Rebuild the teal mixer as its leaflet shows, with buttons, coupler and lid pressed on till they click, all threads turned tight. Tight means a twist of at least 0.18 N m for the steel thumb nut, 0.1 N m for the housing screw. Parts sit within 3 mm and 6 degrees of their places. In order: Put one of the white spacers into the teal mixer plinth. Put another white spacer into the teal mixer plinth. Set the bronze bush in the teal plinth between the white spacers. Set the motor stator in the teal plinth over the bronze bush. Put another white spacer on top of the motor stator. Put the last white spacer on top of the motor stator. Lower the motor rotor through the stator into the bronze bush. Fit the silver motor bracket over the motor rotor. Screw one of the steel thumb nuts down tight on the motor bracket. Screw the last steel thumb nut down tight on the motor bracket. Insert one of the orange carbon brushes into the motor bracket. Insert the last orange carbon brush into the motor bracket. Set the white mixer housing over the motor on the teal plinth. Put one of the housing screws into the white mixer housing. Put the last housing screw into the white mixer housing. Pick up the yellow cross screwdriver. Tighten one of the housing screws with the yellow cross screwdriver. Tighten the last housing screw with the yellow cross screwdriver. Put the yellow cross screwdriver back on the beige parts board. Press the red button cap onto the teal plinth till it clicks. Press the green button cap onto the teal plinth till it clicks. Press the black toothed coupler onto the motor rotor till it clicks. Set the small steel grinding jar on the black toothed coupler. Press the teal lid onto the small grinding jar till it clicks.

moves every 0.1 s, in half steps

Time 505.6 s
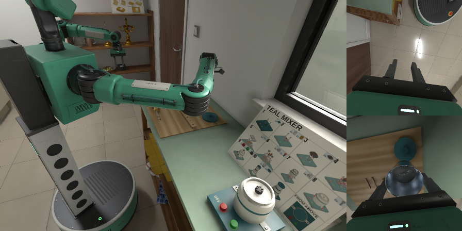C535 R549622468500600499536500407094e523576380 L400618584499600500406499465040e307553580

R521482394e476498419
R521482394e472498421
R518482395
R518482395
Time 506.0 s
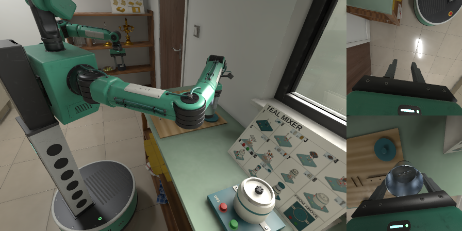C535 R554619445499600499536500407094e516576361 L400618584499600500406499465040e307553580

R518482395
R518482395
R518482395
R519482394
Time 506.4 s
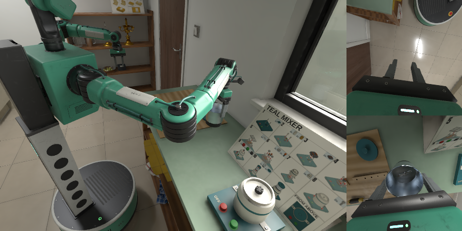C535 R559616422499600499536500407094e508576346 L400618584499600500406499465040e307553580

R519482394
R518482395
R518480397
R518480395
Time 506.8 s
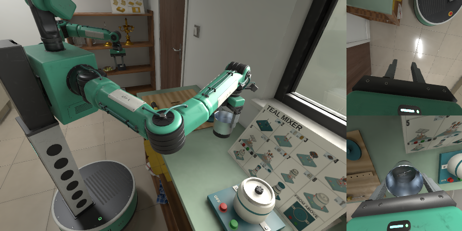C535 R564613398499600499536500407094e499576335 L400618583499600500406499465040e307553580

R517482394e469504467
R517482394e472506471
R518482395e476506477
R518482395e480504481
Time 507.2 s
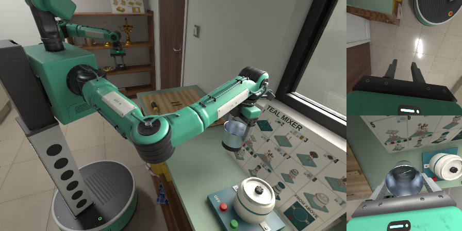C535 R568609375499600499536500407094e491576328 L400618583499600500406499465040e307553580

R518482395
R516482396
R518482397
R518480397
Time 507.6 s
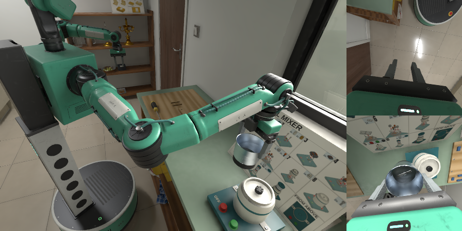C535 R573606352499600499536500407094e488576325 L400618583499600500406499465040e307553580

R518482397
R517488403
R514494418
R507510450
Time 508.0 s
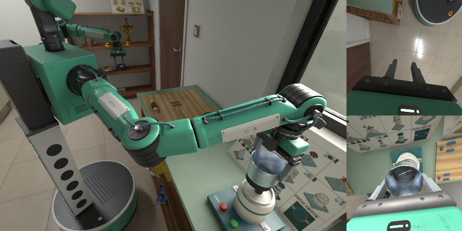C535 R577604330499600499536500407094e488575326 L400618583499600500406499465040e307554580

R503522481
R500514496500498500500
hold
hold
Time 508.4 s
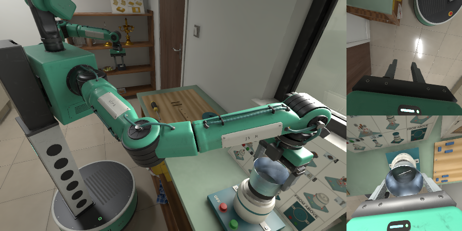C535 R578608328499600499537500407094e488575325 L400618584499600500406499465040e307554580

hold
hold
R496496503
R496494504
hold
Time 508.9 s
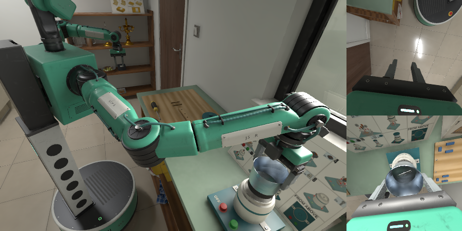C535 R577608328499600499537500407094e488575325 L400618584499600500406499465040e307554580

hold
R496496500
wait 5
R496496500
R492500498498500499500e497508496
R491504500
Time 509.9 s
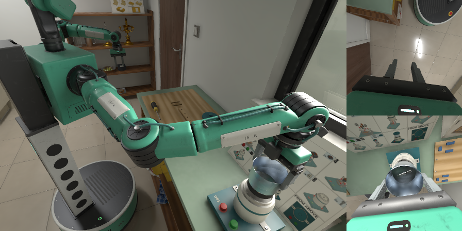C535 R577608328499600498536499407094e487576325 L400618584499600500406499465040e307554580

R495504502499500497500
R496506500
R496506498
R498506499
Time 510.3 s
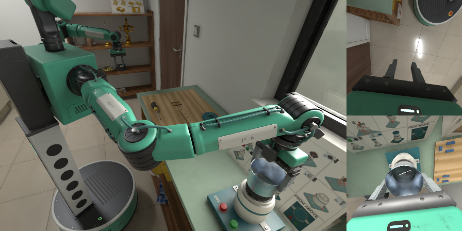C535 R576610328500600498537498407094e486577324 L400618584499600500406499465040e307554580

R498508499
R496508500
R496502500
hold
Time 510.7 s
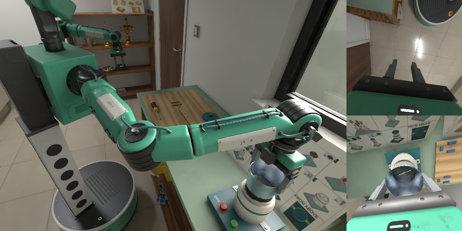C535 R576613328500600498537498407094e485577323 L400618583499600500406499465040e307554580

hold
R497504501
R498510499
hold
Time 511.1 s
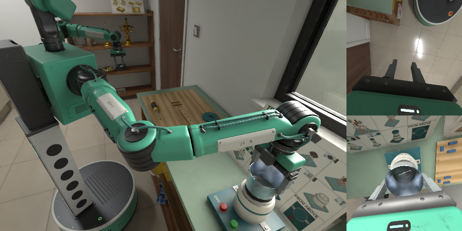C535 R576614328500600498537498407094e485577323 L400618584499600500406499465040e307554580

R496498500
hold
hold
R496498498500502500516
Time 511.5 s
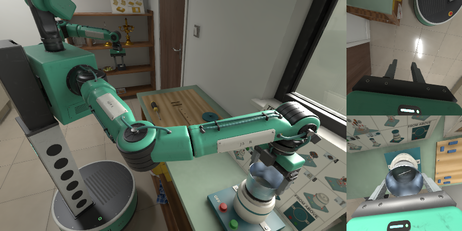C535 R576614328500600498537498407094e485577323 L400618584499600500406499465040e307554580

hold
R497498501500500500500
hold
R497494501
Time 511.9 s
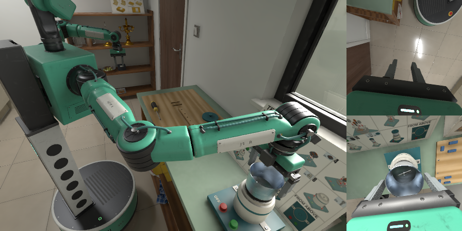C535 R576615328500600498536498407110e485577323 L400618583499600500406499465040e307554580

R496474498
R497452501
R496432509
R494426521500500500494
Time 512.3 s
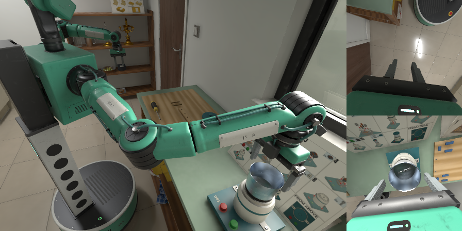C535 R576605329500600498536498407110e487576324 L400618583499600500406499465040e307554580

R494448553
R493480581500500500495
R490506596
R490524600500500500494
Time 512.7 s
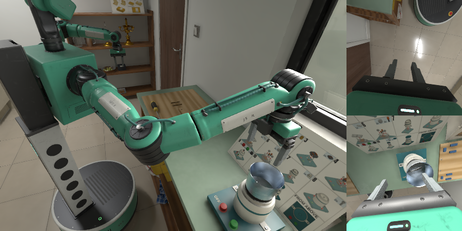C535 R575600345500600498536498407099e489575326 L400618584499600500406499465040e307554580

R490530600
R490530602502500501495
R490530602
R490532600502500501495
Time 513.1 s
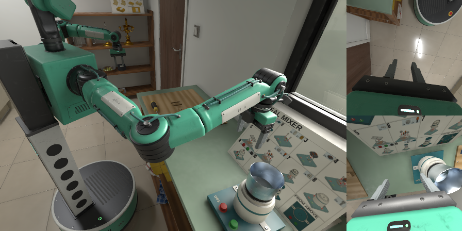C535 R574607367500600498536498407088e492575329 L400618584499600500406499465040e307554580

R490530600
R490530600500500500494
R491530603
R490530602503500499495
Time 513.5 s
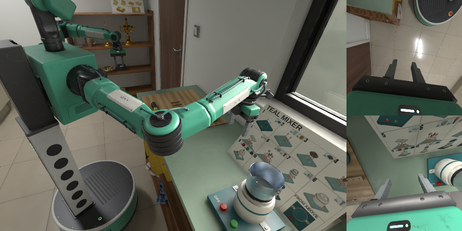C535 R572615390500600498536498407077e499575336 L400618584499600500406499465040e307553580

R490530600
R490530600500500500495
R490530600500500500500
R490530600501500498494e540504554
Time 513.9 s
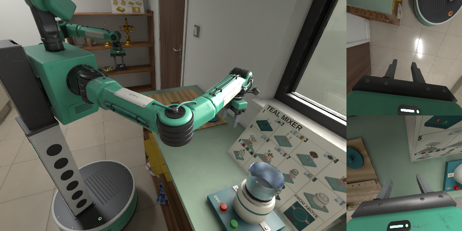C535 R571622412500600498536499407067e507577346 L400618584499600500406499465040e307553580

R490530600e540500560 Le504496500
R490530600500500500495
R490528600
R490532602502500501495
